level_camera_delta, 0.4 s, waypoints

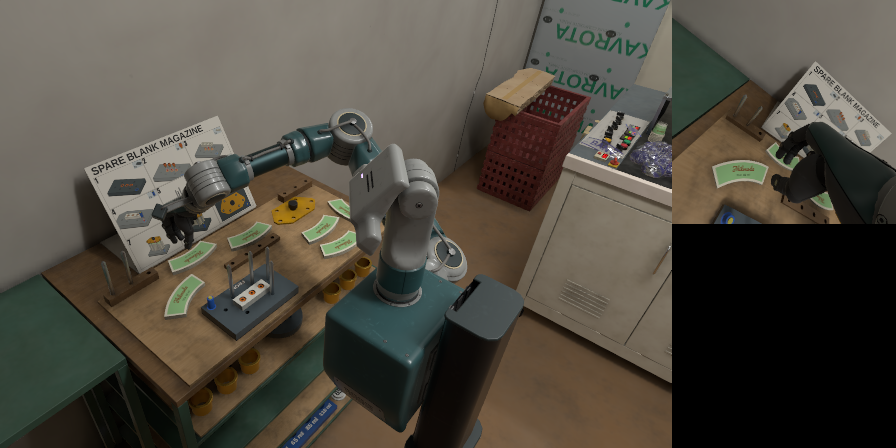R -311 736 866, 0 100 0, -77 0 64, 21, tips 15 29 125, 24 65 125, 6 64 125, -10 41 64, -22 41 57. Base. Camera 936, 3 61 79, 100 -5 0

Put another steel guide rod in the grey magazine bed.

R347524517501500500500t500499500i500500500m500500500r500499502l501499502 B500500500
